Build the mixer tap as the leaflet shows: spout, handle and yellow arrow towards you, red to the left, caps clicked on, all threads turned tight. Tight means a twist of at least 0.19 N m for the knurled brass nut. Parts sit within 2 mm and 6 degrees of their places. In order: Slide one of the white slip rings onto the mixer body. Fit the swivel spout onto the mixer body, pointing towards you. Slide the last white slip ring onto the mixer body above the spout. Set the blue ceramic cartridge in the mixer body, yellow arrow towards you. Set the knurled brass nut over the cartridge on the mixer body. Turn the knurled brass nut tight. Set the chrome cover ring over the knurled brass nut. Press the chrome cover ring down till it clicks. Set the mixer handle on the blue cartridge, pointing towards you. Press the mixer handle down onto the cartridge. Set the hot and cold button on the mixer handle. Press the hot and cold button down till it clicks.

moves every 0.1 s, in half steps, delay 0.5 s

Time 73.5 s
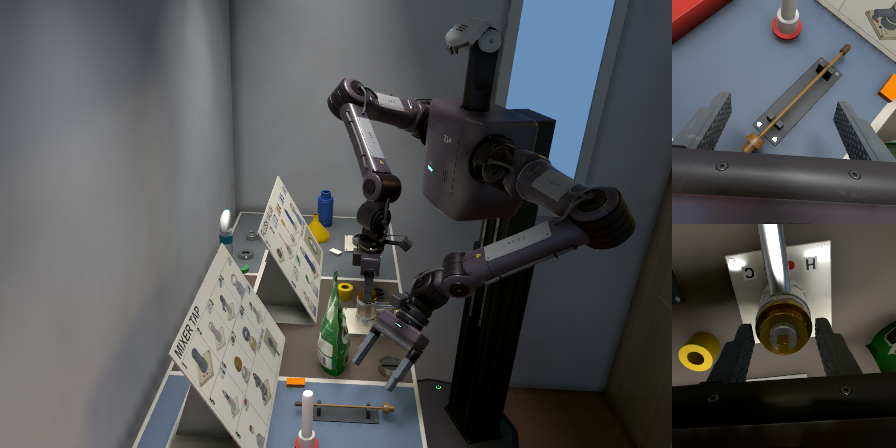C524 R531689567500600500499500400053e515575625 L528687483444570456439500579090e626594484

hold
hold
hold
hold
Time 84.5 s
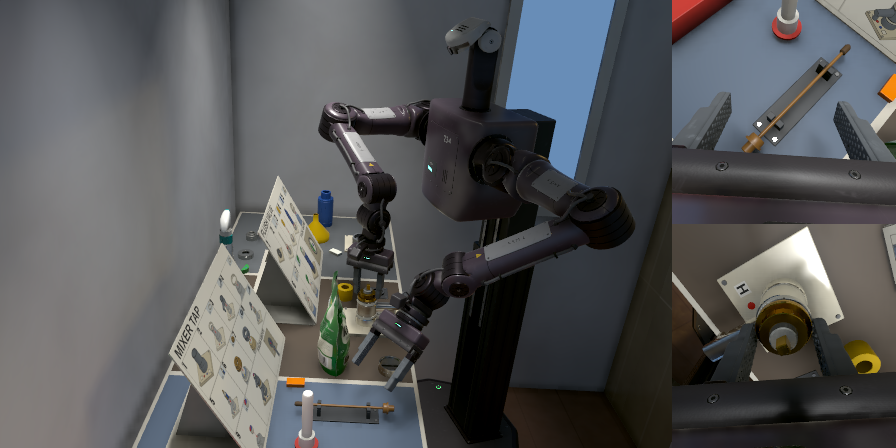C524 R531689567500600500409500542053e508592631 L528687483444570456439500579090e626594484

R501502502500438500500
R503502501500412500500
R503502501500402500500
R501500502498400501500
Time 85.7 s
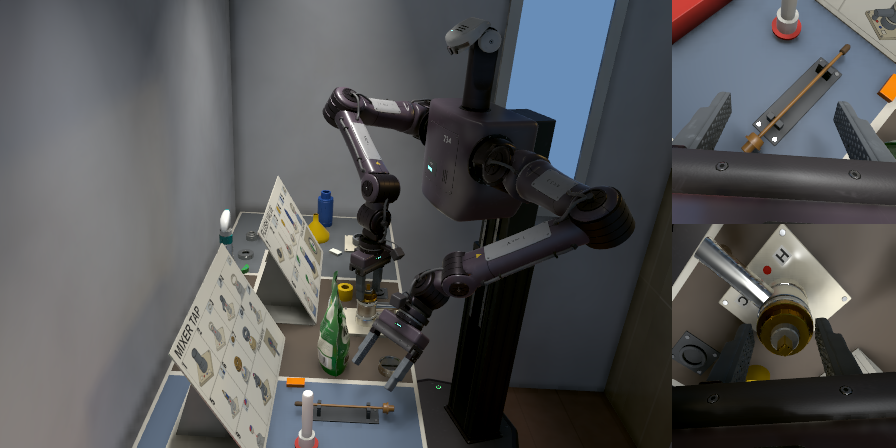C524 R531689567500600500438500421053e512581628 L528687483444570456439500579090e626594484

R501500502500498500500
R501502502500500500482
hold
hold
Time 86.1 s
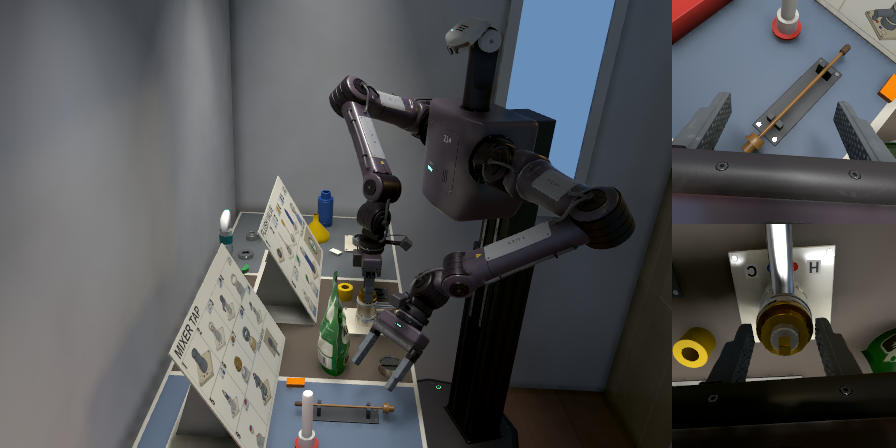C524 R531689567500600500505500400053e516574625 L528687483444570456439500579090e626594484

hold
hold
hold
hold
hold
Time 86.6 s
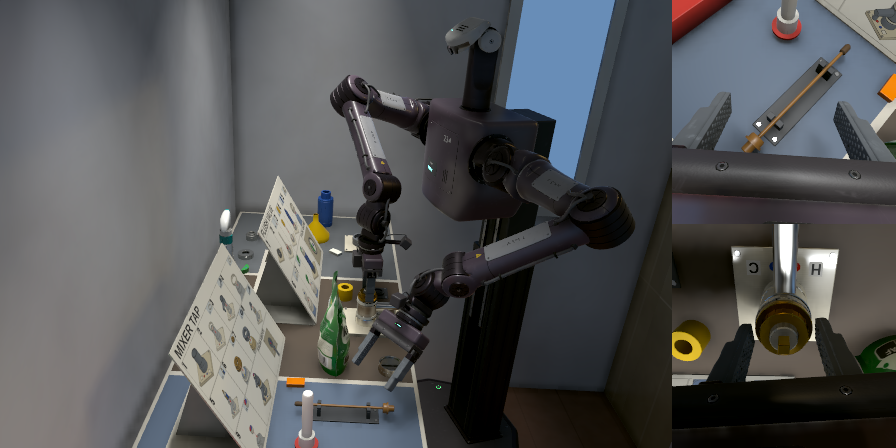C524 R531689567500600500508500400053e517573624 L528687483444570456439500579090e626594484

R503500503500546500500
R503500503500592500500
R503500501500608500500
R503500501498608501500
R503500501497608499500
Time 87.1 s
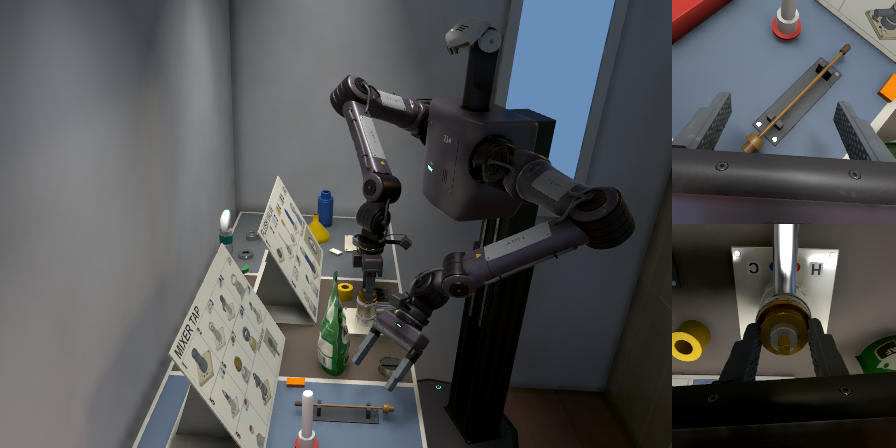C524 R531689567500600500508500400040e517573624 L528687483444570456439500579090e626594484

R503500501497608499500
R503500501500608500500
R503500501500608500500
R503500501500608500500
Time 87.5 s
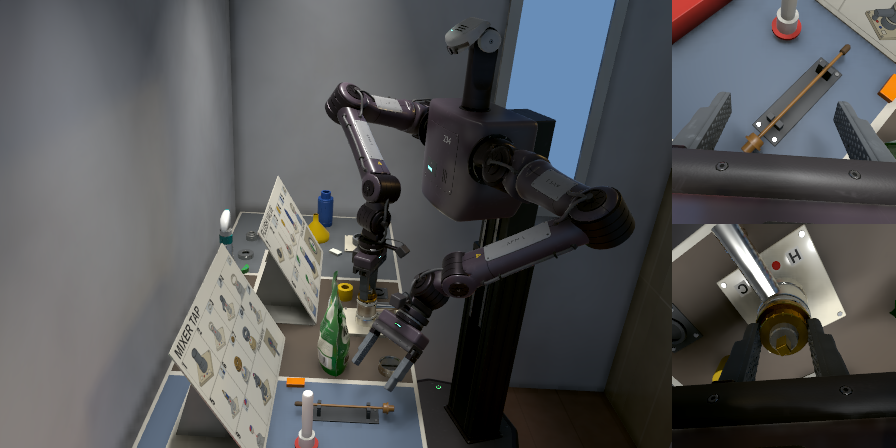C524 R531689567500600500445500416040e514578626 L528687483444570456439500579090e626594484

R501498502500600500500
R501498502498562501500
hold
hold
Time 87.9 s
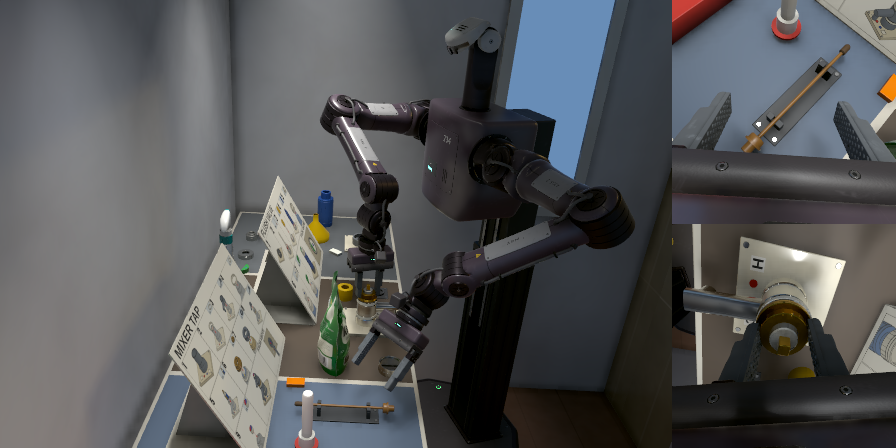C524 R531689567500600500401500484040e510587629 L528687483444570456439500579090e626593484

R501498502500500500500
hold
R501498502500500500513
hold
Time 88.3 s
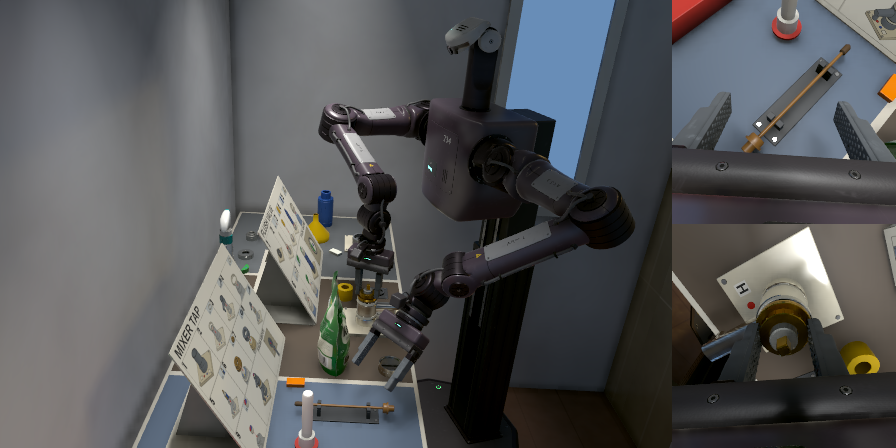C524 R531689567500600500409500541040e508593631 L528687483444570456439500579090e626593484

hold
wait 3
R503502503500498500500
R503502503500484500500
R501502502500466500500
